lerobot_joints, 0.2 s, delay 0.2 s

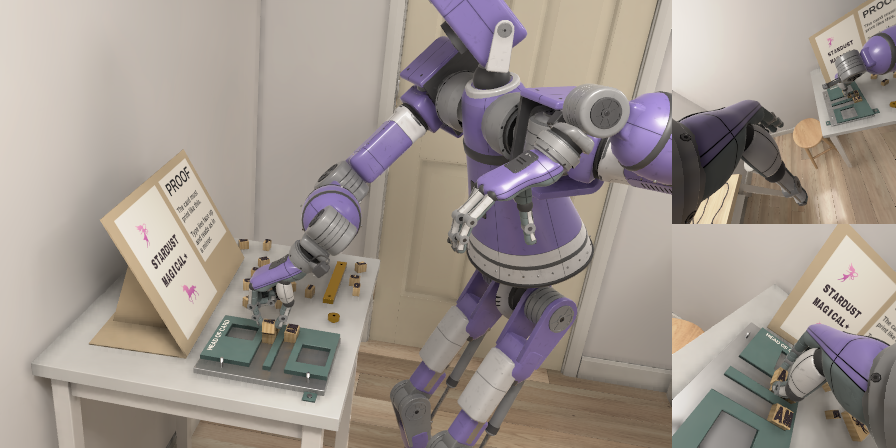R joints 67 1 -68 82 6 -103 91, 505 51 69, -1 0 -100, 87 -50 -1, 9, tips 15 29 124, 15 63 125, 7 44 64, -10 43 56. L joints 109 122 -60 141 105 -71 13, 269 360 363, 0 0 -100, -98 17 0, 96, tips 15 12 123, 21 -106 124, 4 -106 125, -13 -107 122. Torso joints 476. Base. Camera 824 1068 747, -36 -84 -40, -93 36 8
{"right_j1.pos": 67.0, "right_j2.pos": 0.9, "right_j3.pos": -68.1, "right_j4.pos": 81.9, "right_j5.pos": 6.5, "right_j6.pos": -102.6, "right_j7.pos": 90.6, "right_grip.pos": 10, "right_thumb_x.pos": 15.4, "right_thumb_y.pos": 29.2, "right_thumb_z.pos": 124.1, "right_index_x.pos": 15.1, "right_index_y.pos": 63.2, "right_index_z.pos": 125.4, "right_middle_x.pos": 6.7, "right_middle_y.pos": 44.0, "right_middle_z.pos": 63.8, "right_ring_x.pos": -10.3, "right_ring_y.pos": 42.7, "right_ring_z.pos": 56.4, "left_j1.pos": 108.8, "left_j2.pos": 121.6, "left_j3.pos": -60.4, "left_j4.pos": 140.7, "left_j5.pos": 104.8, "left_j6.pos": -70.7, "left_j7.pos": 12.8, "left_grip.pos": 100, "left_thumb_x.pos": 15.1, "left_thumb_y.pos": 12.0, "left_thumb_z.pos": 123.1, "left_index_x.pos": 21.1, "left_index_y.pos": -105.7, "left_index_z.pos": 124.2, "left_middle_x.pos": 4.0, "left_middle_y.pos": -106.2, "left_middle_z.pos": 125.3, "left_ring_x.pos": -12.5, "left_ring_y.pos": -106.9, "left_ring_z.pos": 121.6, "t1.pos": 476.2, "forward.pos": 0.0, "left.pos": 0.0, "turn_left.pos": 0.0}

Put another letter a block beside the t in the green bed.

{"right_j1.pos": 67.2, "right_j2.pos": -0.6, "right_j3.pos": -68.0, "right_j4.pos": 79.2, "right_j5.pos": 5.7, "right_j6.pos": -101.8, "right_j7.pos": 91.5, "right_grip.pos": 0, "right_thumb_x.pos": 16.3, "right_thumb_y.pos": 40.8, "right_thumb_z.pos": 121.1, "right_index_x.pos": 17.5, "right_index_y.pos": 52.4, "right_index_z.pos": 122.3, "right_middle_x.pos": 6.6, "right_middle_y.pos": 45.1, "right_middle_z.pos": 63.1, "right_ring_x.pos": -10.3, "right_ring_y.pos": 43.5, "right_ring_z.pos": 55.5, "left_j1.pos": 108.8, "left_j2.pos": 121.7, "left_j3.pos": -60.5, "left_j4.pos": 140.6, "left_j5.pos": 104.9, "left_j6.pos": -70.7, "left_j7.pos": 12.7, "left_grip.pos": 100, "left_thumb_x.pos": 15.0, "left_thumb_y.pos": 12.0, "left_thumb_z.pos": 123.1, "left_index_x.pos": 21.1, "left_index_y.pos": -105.6, "left_index_z.pos": 124.2, "left_middle_x.pos": 4.0, "left_middle_y.pos": -106.2, "left_middle_z.pos": 125.3, "left_ring_x.pos": -12.6, "left_ring_y.pos": -106.9, "left_ring_z.pos": 121.5, "t1.pos": 476.2, "forward.pos": -0.1, "left.pos": -0.2, "turn_left.pos": 0.0}
